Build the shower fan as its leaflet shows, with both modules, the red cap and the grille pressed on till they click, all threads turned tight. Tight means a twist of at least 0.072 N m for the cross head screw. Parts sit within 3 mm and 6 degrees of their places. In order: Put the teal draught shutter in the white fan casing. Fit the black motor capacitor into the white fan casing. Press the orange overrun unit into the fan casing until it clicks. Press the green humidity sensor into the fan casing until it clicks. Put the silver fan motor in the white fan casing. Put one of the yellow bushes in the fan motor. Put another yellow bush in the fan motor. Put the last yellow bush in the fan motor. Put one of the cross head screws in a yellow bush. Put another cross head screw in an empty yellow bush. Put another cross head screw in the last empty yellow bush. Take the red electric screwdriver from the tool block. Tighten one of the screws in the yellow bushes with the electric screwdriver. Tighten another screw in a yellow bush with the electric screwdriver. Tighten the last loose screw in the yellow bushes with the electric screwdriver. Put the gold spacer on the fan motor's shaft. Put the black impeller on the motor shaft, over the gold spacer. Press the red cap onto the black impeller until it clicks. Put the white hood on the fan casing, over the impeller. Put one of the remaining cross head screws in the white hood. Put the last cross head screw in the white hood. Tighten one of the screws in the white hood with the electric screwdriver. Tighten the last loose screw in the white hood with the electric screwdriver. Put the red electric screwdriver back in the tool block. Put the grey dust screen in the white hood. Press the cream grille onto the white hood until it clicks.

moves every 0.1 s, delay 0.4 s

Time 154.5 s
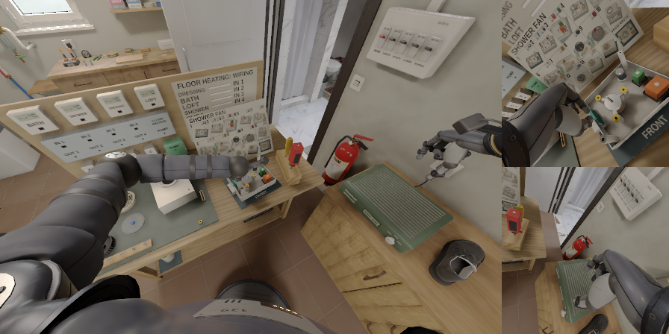C550 R613584322500600500528500596037t515511624i515582626m506544574r490540566l478539560e638553225 L481653361499600498537499407001t516465623i516442624m506457573r490460565l478461559e417584317 E508550

L456505467497481502500
L455506467497481502500
L455506468497482502500
L456505468497482502500e473495478
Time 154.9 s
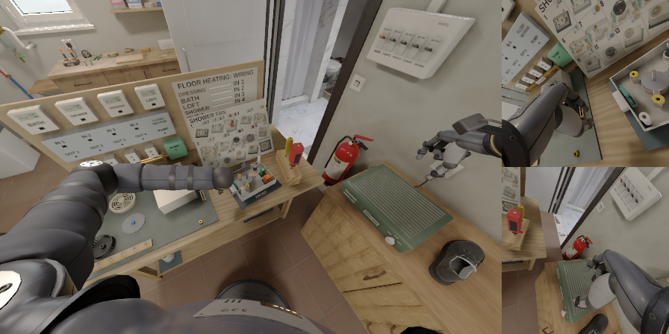C550 R613584321500600500528500596037t515511624i515582626m506544574r490540566l478539560e638553225 L462655347498600495562497421006t515469624i515438625m506457574r490460566l478461560e405585310 E508550

L456505468498481502500e474492478
L456505467498481502500
L456505467498481502500
L455505468498481502500
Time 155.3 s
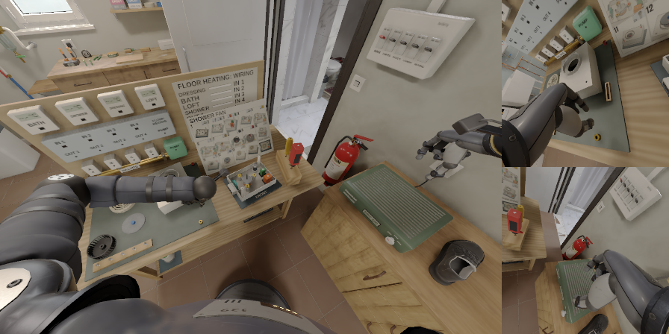C550 R613584322500600500528500596037t515511624i515582626m506544574r490540566l478539560e638553225 L443657333498600491581496441007t515469624i515438625m506457574r490460566l478461560e393585301 E508550

L455505468497481502500
L456504468497482501500
L459504469498483501500
L462504472498484502500
